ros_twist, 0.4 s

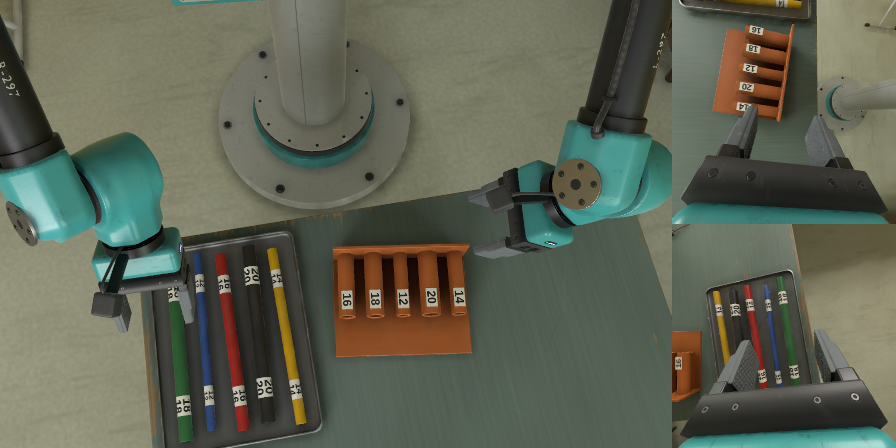R 727 -223 134, 62 4 -79, 7 -100 0, 69. L 650 200 143, -3 -62 -78, -100 5 0, 60. Camera 914 -17 953, -33 3 -94, 8 100 0

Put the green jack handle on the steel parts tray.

finished: true
